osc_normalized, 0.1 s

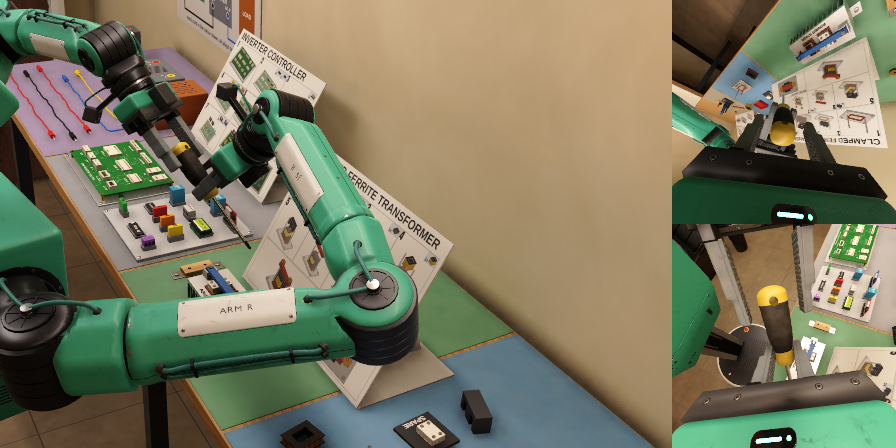R 445 -21 275, -25 61 -75, 92 38 0, 26. L 429 22 317, 27 -64 -72, 87 48 -11, 59. Camera -213 -1099 922, 57 66 -49, 77 -63 6

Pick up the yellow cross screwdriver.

[0.000, -0.002, 0.000, 0.000, 0.000, 0.000, 1.00, 0.014, -0.027, -0.032, 0.000, 0.000, 0.000, -0.08]
